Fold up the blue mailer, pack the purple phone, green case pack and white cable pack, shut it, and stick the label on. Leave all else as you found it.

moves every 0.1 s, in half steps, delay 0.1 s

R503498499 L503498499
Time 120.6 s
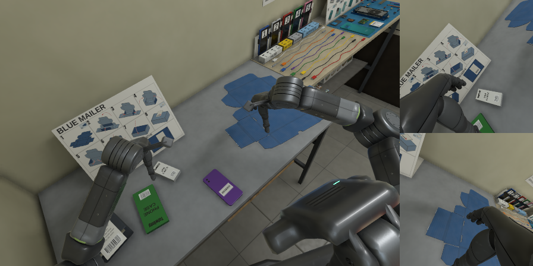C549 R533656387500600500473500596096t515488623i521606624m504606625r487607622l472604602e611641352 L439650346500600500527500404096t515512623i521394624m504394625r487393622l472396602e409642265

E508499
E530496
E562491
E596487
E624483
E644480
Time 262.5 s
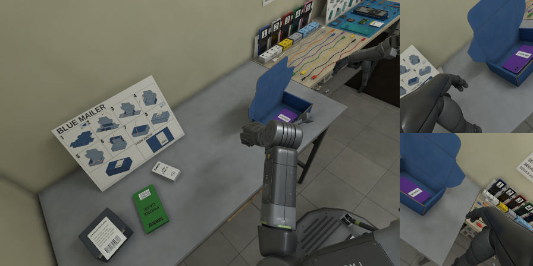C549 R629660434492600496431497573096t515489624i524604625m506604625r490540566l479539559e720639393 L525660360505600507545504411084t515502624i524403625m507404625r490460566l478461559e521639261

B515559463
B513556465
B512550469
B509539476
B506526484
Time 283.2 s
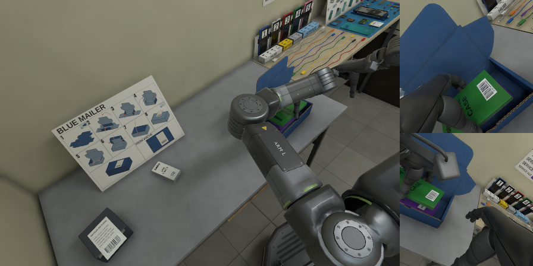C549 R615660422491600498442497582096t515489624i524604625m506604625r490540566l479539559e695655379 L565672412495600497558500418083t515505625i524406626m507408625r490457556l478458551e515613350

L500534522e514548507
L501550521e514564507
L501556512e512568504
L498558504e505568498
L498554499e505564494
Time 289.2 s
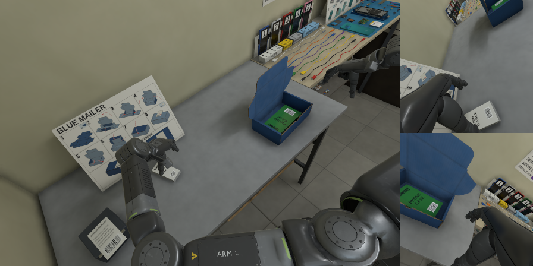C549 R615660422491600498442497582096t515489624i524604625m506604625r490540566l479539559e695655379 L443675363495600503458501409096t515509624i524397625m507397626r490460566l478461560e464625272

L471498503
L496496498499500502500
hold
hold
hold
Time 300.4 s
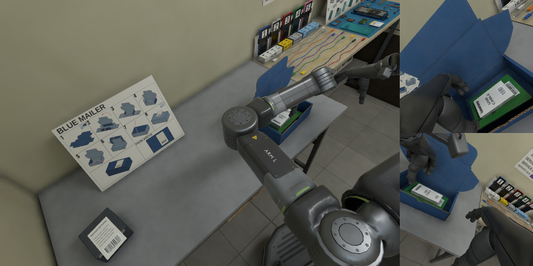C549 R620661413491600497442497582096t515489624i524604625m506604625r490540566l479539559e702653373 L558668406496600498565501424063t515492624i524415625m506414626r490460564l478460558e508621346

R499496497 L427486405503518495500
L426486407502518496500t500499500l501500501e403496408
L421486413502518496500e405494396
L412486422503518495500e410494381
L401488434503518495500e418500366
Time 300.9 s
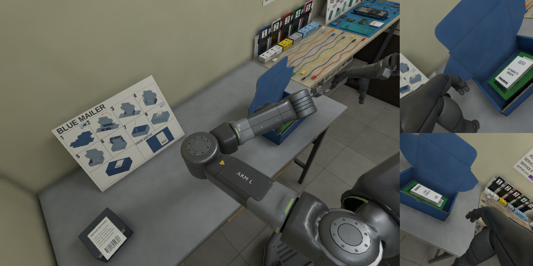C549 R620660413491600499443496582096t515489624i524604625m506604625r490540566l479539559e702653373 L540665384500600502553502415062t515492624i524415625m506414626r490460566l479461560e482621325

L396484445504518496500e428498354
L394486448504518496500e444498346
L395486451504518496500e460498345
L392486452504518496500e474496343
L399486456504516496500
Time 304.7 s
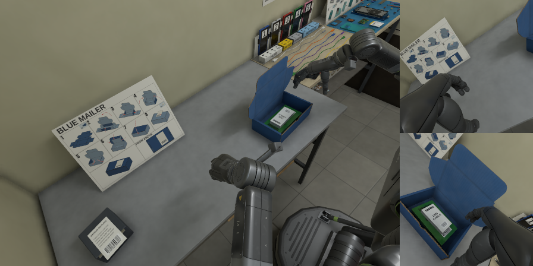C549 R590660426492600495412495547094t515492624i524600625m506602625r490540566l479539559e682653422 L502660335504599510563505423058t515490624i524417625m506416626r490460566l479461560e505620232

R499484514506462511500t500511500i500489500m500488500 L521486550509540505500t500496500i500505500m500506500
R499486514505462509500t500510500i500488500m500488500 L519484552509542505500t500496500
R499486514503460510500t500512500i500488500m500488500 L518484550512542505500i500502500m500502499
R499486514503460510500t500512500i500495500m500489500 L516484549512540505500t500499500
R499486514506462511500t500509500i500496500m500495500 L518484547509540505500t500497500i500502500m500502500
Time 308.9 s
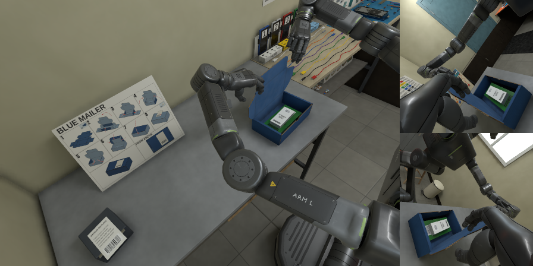C549 R579642454468591475484468406045t515517624i524577625m506577625r490540566l479539560e645623437 L528641404527591530410535475045t515483624i524423625m506423625r490460566l479461560e511623315

R482562484 L514564511
R483556483500502500500 L514556511500494500500e503530497
R492534484496512498500 L515536506502488499500e493524485
R500510487493524495500 L512512495500478497500e481518464
R507496489493530495500 L510498490502472496500
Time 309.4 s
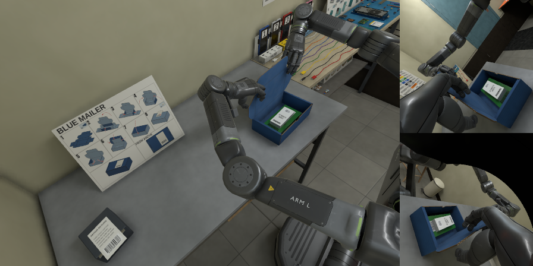C549 R575654451468591474482468407045t515517624i524577625m506577625r490540566l479539560e646629436 L531653407526591532412535469045t515483624i524423625m506423625r490460566l479461560e511631314

R508494488492532496500 L510494490502472496500
R508496488493534498500 L508498494501472494500
R507496486494534499500e565498494 L506496495501472494500
R505496488496534501500 L506496495499472493500
R505496488494534502500 L508496494501472494500
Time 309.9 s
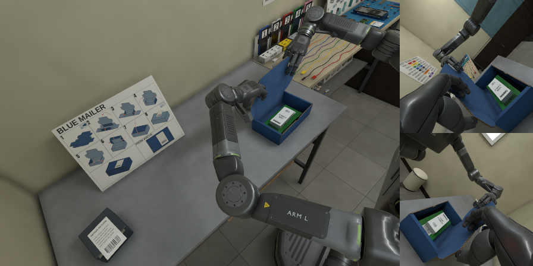C549 R577654449465591478456464418046t514516624i524577625m506577625r490540566l479539560e660631436 L532653406521590537423538450045t515483624i524423625m506423625r490460566l479461560e506634303

R504496489493534501500 L507496496501472494500
R501494489493532501500t502502500 L507496496501472494500t501500500
R501494489493532501500 L507496496499472493500
R501496489493534501500t503503500 L510496497499472493500e488478476
R501496486493534501500t504503500 L512498495498472494500t503499500e489470480
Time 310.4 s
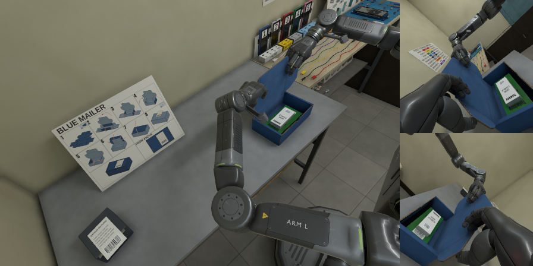C549 R577654447459590484436460435046t513515624i524577625m507577625r490540566l479539560e674630433 L534653406516590541439541433046t513484624i524423625m506423625r490460566l479461560e502634296

R500496484493534498500t504503501 L513496497496472495500
R499496483493534498500t505503501m499501501 L514498499496472495500t504498500
R498496481495534497500 L517498502499472496500t505498500
R495498481495534497500t504503500 L517498502499472496500
R494498479496534498500 L518498503497472497500
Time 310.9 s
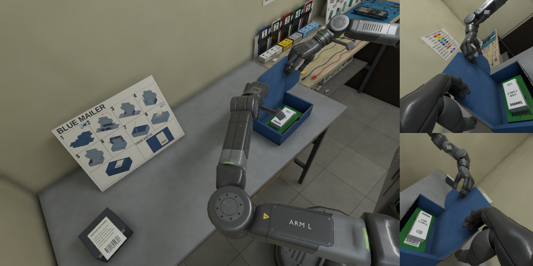C549 R577653445457590491419458458045t515517625i524577625m506576626r490540566l479539560e685626429 L537653406509590542458542420045t513484624i524423625m506424625r490460566l479461560e500625292

R489500478497534500500t504502500 L519498505497470497500t505499500
R487500475499534498500 L522498508500472500500m500498500
R479500468503532500500m500503500 L528498516503472503500
R472496463508528504500t503500500 L533498522504476507500
R479496471508518504500 L524498517504484507500
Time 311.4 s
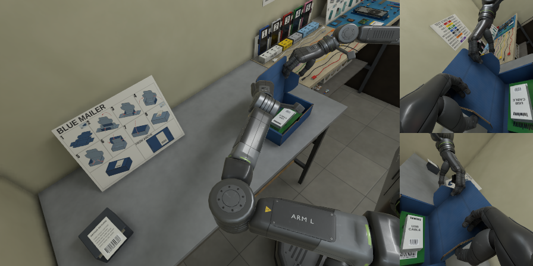C549 R574653440458590502411458484043t515518625i524577625m506575626r490540566l479539560e691623426 L541653409500590543478542412046t516483624i524423625m506423625r490460566l479461560e501623296

Rt503500499m500503500 L511496507m500501500
Lt502498500
Rt502501499 Lt501498500
hold
R505498506497496500500t499500500i500495500m500495500 L494498492497504497500t499500500i500505500m500505500
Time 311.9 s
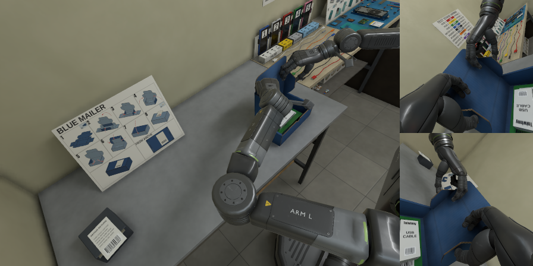C549 R572653437456590509410457489046t516516624i524577625m506578625r490540566l479539560e691623426 L544653411494590544483543411046t517484624i524423625m506423625r490460566l479461560e503626300

R517498517493488498500i500490500m500489500 L480498482496512493500i500511500m500511500e489478478
R523498525492480496500t500511499i499496500m500495499r500501499l500500499 L471498477496520493500t499496500i500501500m500501500e485468466
R519498523496474498500t501523496i499494498m500494497r500500497l501500497 L471498480499526496500t500491499i500499499m500499499r500500498l500500498e487466469
R512496518500470500500t502531492i499491497m499492496 L476498486500528500500t500485498i499500499m500499498r500500497
R510498518503468500500r500500497l501500497 L477496488501530502500t501485497i499504499m500503498r500500497l501500497
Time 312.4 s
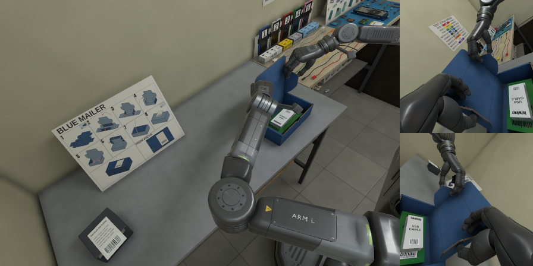C549 R575653441457590499412458478024t516529622i523568624m506569623r490540564l479539558e690623426 L540653407503591542472541413037t515480624i524427625m506428625r490460565l479461559e501621294

R516476513503470500500t502519493i499489497m500490497r500500497l501500497 L483472486501524502500t501486497i499507499m500506499r500500497
R528438508504474499500t501511497i499492499m500490498r500500497 L487432477502516499500t501490498m500506500r500500497l501500498e497480487
R543424496510476497500t501506499m500490498r500500497l500500498 L498412478496502495500t500493499i500505500m500506500r500500497l500500498e500452490
R554450474518474493500t500503501i500498501m500493499r500500497l500500498 L510424487491484492500t500495500i500504500m500505500r500500497l500500498
R558488458524472488500t499500502l500500498 L522448498487470490500t500496499i500504499m500504499r500500497l500500498
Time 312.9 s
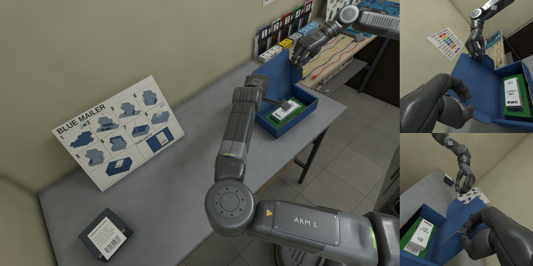C549 R582644443459591494419461456001t517543619i522557623m506561623r491540560l479539554e687624428 L537641404510591541462541417012t516463621i523436624m506436623r490460560l479461555e500615290

R558510450527474486500t499498502i501500501m500497500r499501498l500501498 L524462507488464489500t499510503i501497501m500498502r500500506l500500505
R552528447526476484500t499498501 L523470509488462489500i501497502
R547544446526476484500t499498501i501501501m500500501l500501499 L520474509488462489500r499499505l500500505
R530564452521480488500t499490502i501506501m500505502r500500505l500499504 L523474509488462489500r500500502
R506588467512488493500t499487502i501509501m500508502 L522476511488462489500r500500501e528452534
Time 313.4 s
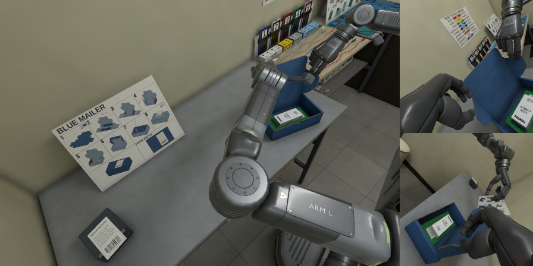C549 R595650432470595507428483433004t515539623i523558624m506559624r490541558l479540552e695620423 L542633406507594533493534406022t515471624i524434626m506435625r490460565l479461559e503599294

R490584482 L518480509490468490500e527460533
R489550493r500500502l500500502 L509488505
Rr500500502l500500502
Rr500500502
Rr500500502l501500502
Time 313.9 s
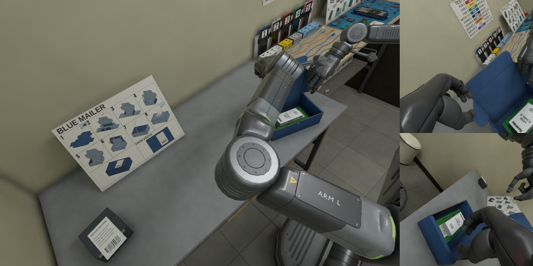C549 R595663429472596509430486430024t515527624i524566625m506566626r490540564l478539558e696620423 L545631408506596529511528405022t515472624i524435626m506435625r490460566l479461560e507592299

R500494497r500500502 L501498494
R502494496 L501498494
R494522492502500499500l500500501 L504492499499490498500
R481564490 L512484508493476495500
R481570490 L520478518491466495500
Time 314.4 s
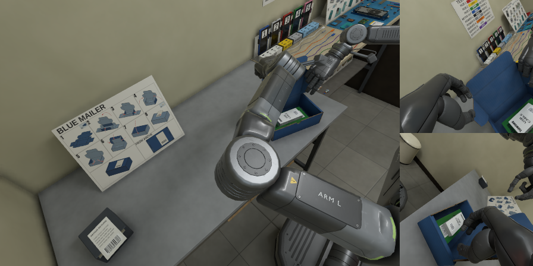C549 R594666428473596509430487430025t515527624i524566625m506566626r490540566l479539559e696620423 L545630407506596529515528405022t515472624i524435626m506435625r490460566l479461560e508592299

R491538495 L524478527490462498500
L522480533490460500500
L523482538493460504500
L521484545495460507500e577466572
L521484550495462509500e583478577
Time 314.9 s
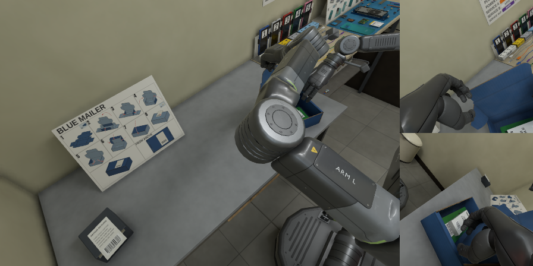C549 R592673428473596509430487430025t515527624i524566625m506566626r490540566l479539560e694623424 L550626415499598522545520413022t515472624i524435626m506435625r490460566l479461560e519584313

L520484553493462511500e587496581
L522486552493462511500e586520582
L516490536496472508500
R500498497 L510494515
L499496498501496502500
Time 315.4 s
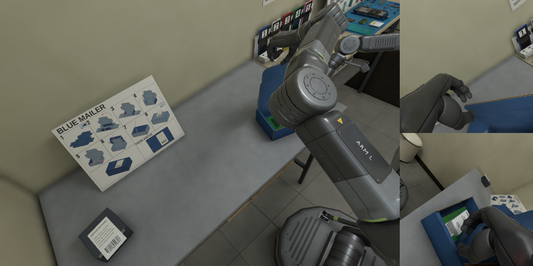C549 R592673428473596509430487430025t515527624i524566625m506566626r490540566l479539560e694623424 L554623427486598515567520428022t515472624i524435626m506435625r490460566l479461560e538583331

hold
hold
R509512485500516500500t500504500i500497500m500495500 L514512507500516500500t500497500i500505500m500504500
R518526472500530500500t500505500i500496500m500494500 L527528517500532500500t500496500i500506500m500505500
R525532461500540500500i500496500 L532536517500540500500t500496500i500506500m500505500
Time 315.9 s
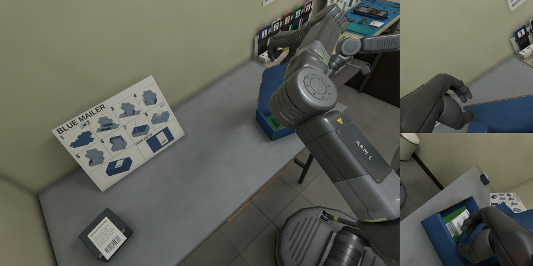C549 R593675426474596511426487434021t515529624i524565625m506564626r490540566l479539560e695622423 L556625428487598515563520425019t515471624i524437626m506437625r490460566l479461560e539584331

R527530460501540502500t500504500i499496500m500494499 L532534517503540500500t500496500i500506500m500505500
R525532458500540500500t502499500i499496500m500494499 L532534517503540500500t500496500i500506500m500505500
R522532461500538500500i500496500m500495500 L530534517502538499500t500496500i500506500m500505500
R513518474500524500500i500495500m500501500 L519522510502524499500t500496500i500506499m500505500
Ri500495500m500501500 L507508502503510500500t500496500m500505500
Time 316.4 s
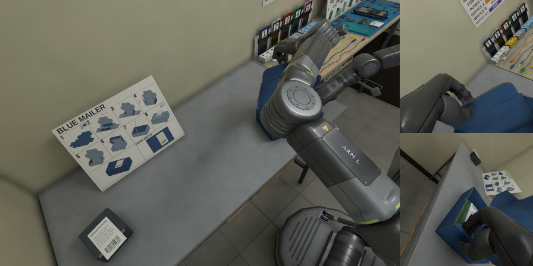C549 R599683418478596519409487462013t515530624i524559625m506557626r490540566l479539560e703615417 L564634433493598519535521409004t515464624i524446626m506445625r490460566l479461560e535592332

Ri500497500 L504500492514502504500t500498500m500504500
Rt500507499i499498499m500495499r500500499l500500499 L506502482526500510500t501491497i498505498m499504497r500500499l500500499e473514486
R500498497500500500500t501517495i498493496m499491496r500500497l500500497 L507504477534500513500t502481492i497510496m499508494r500500497l500500497e463532486
Rt503525491i497489495m499487494l501500497 L506506479536500512500t504473487i496514493m499512492e466548489
Rt503524490i498488495m499487493r500500497 L505506483536500512500t503475488r500500497l501500497e472542492
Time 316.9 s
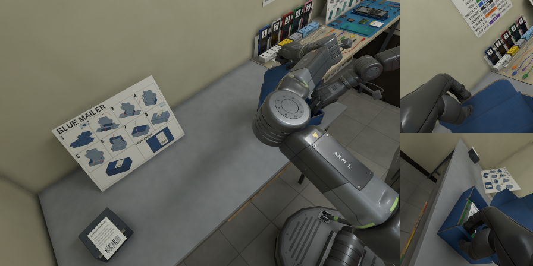C549 R599684417479596519408487463005t515535623i523556625m506555625r490540564l478539558e704614416 L565635431487592536531539413000t515461623i524448625m506447625r490460564l479461558e529595330

R499496498i498487495m499487493r500500497l501501497 L504508483536500512500t503476489i496515493m498513493r500500497l501499498e478546495
Rm499487493 L505510481536500512500r500500497l501499498e480560498
Rr500500497l500500498 L505512481536500512500r500500497l500500498e482576500
Rr500500497l500500498 L505516481536500512500i499516493r500500497l500500498e483584498
L505518481537500514500e489588499
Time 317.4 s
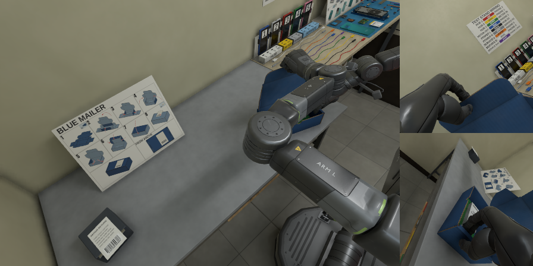C549 R599684417479596519408487463004t515536623i523555625m506555625r490540560l479540554e704614416 L566635428478575562525566429000t515460623i520447625m508447625r490460560l479460554e523608328

L505522481537498514500t504477490r500499498l500499498e496592498
Rr500501498l500501498 L505526481536498512500e498594494
L505532481536500512500e502598490
L505536481536500512500i499517493m497514492r499499499l500499499e504598486
Rr499501499l500501499 L503548482533500512500e510598484
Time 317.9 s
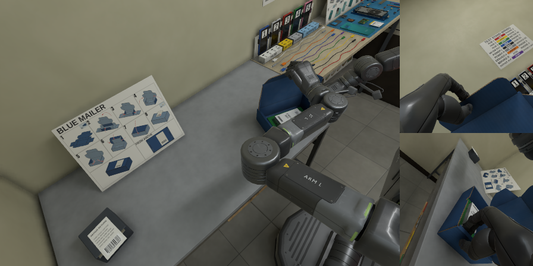C549 R599683417479596520408487463004t515536623i523555625m506555625r490541557l478541551e704614416 L568638424471550582517587453000t515459623i520447625m508447625r491459557l479459552e521629326

L505558483529500510500
L505548491516500507500t502479490i493514494r500499499l500500499
Rr500502499 L503526497
Lt503475489i493512495m500511495r500499499
hold
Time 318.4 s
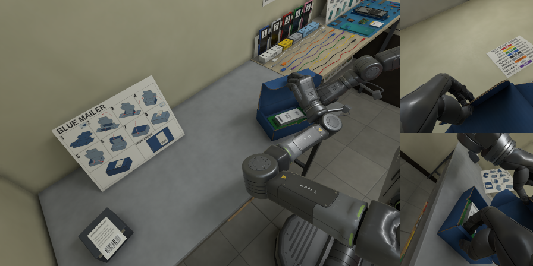C549 R599684417479596519408487463004t515536623i523555625m506554625r490543556l478542551e704614416 L568645421469533589511594469000t515462624i527450625m505449624r490458556l478458551e522644323

hold
Li494514494m498511494r500499500
L499498498500500500500
hold
Li498515493
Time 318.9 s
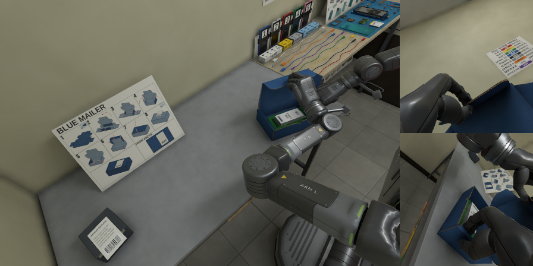C549 R599684417479596519408487463004t515536623i523555625m506555625r490543556l478542551e704614416 L569644421469533589511594469000t515461624i520449626m507449624r490457556l478458551e522644323

hold
Li501516492
Lt503483494i503514494m499507497
Lt501496498i501502499m500502499
Lt499501500i496499500m500499500
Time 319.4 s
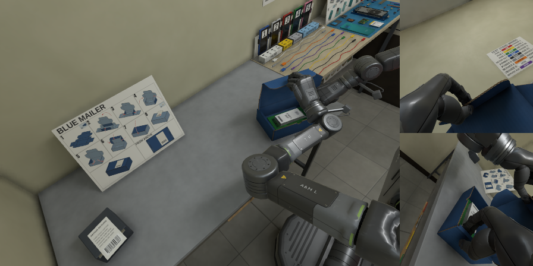C549 R599684417479596519408487463004t515536623i523555625m506554625r490543556l478542551e704614416 L568644421469533589511594469000t515462624i522449625m506449624r490457556l478458551e522644323

Lt499501500i495499500m500499500
Lt499502500i497499500m500498500
Lt500502500i499498500m500498500
Lt500506500i500492500m500492500r500502503l500501503
Lt500512500i502487499m500488500r500501503
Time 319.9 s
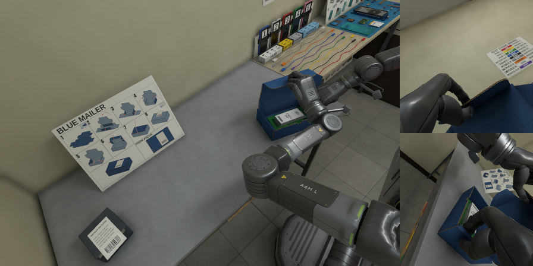C549 R599684417479596519408487463004t515536623i523555625m506555625r490543556l478542551e704614416 L569644421469533589511594469005t514465624i517445626m506445624r490457556l478458551e522644323

Lt501514500i503484500m500485500r500502506l501502506
Lt501509501i505490500l501501503
Lt500504500i504493500m500495500
Li503497499r500500502l500500502
Li503499500m500500501r500500502
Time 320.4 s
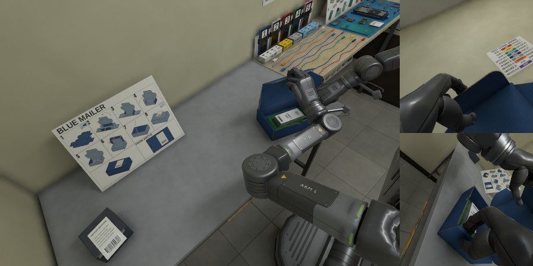C549 R599684417479596519408487463004t515536623i523555625m506555625r490543556l478542551e704614416 L568645421469533589511594469036t515478624i522427626m506427625r490459562l479460556e522644323

Rt501523490i498488495 Li502501500r500500502
L500500497i500502500r500500502l500500502
L502506496496500498500
L504510492490500498500m500502499
L502512490486500496500r500501501l501500501
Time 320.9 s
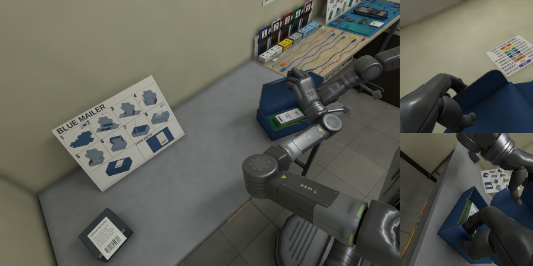C549 R599684418479596519408487463004t515536623i524555625m506555625r490543556l478542551e704614416 L569645421469535588512594467036t515478624i524427625m506427626r490459565l478461559e522645323

L503512487485500494500
L501516489484500493500i500502500
L501520489481500492500m500503500
L501522492479500494500i500503500
L501526492479500494500i500504500e500494503
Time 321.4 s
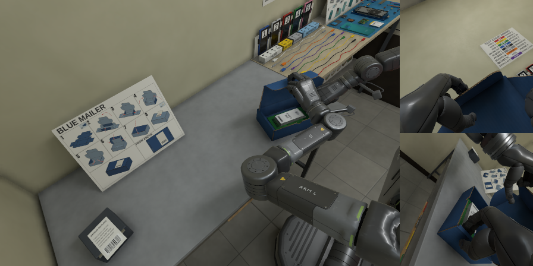C549 R599684417479596520408487463004t515536623i524555625m506555625r490543556l478542551e704614416 L570649418471548583516588455037t515478624i524426626m506426626r490460566l479461560e521645322

L502530493478500492500m500505499
L500532497474500490500i500505499
L497530503474500490500i500505499m500507498
L496528508472500492500i500505499m500508498
L493524514474500490500m499506499
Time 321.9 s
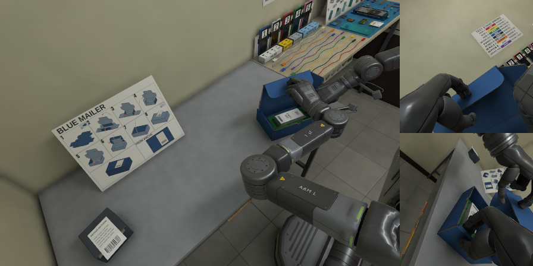C549 R599684417479596519408487463004t515536623i524555625m506555625r490543556l478542551e704614416 L570656417474564572522577440035t515478624i524428625m507429625r490460566l479461560e521644322

L493516514477500491500i499504499m500500501
L495510509485500494500m500497501
hold
Li500501500m500498500
hold
